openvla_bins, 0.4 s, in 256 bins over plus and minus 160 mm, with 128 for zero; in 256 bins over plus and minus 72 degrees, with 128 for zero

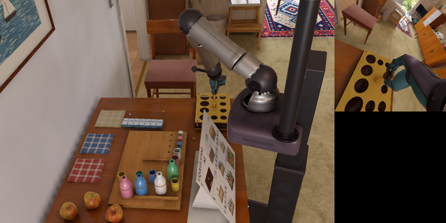R 255 -113 1831, 6 80 60, 35 -58 73, 22, tips 16 28 124, 24 65 125, 6 65 125, -10 43 56, -22 42 50. Base. Camera 1200, -7 -79 -61

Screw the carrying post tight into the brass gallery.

127 128 128 134 190 176 19 127 125 129 128 129 128 129 130 129 128 128 128 128 128 128 128 128 128
